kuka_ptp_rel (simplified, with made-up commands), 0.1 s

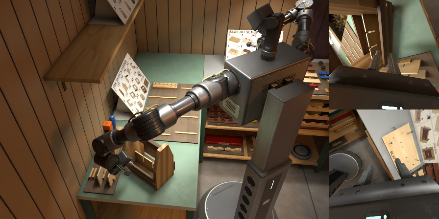R joints 116 48 -122 142 -74 -18 138, 430 -333 259, 33 -9 -94, 61 -74 29, 62. L joints 69 108 -111 74 -54 52 65, 142 687 154, 24 -52 -82, -2 84 -54, 22. Torso joints 874. Base. Camera -741 923 1264, 68 -34 -65, -47 -88 -3

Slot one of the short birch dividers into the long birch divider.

L: PTP_REL {A1 -0.76, A2 0.07, A3 0.36, A4 -0.51, A5 1.54, A6 -0.80, A7 -3.03}
